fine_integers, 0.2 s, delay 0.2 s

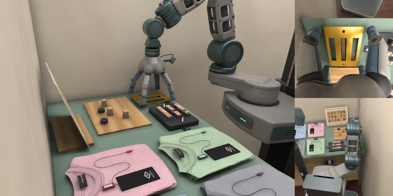R 470 -122 35, -1 -1 -100, 50 87 -1, 160, tips 0 -93 157, 94 0 158, 0 93 158, -93 0 157. Base. Camera 650 701 353, -18 -91 -37, -98 19 2
46979,-12160,3490,-8142,-30294,123,16040,0,-9345,15718,9387,0,15768,0,9345,15753,-9298,0,15749,0,0,0

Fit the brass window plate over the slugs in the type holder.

46997,-12194,1628,-8203,-30303,34,16040,0,-9366,15710,9307,0,15775,0,9296,15734,-9340,0,15712,1,1,-4
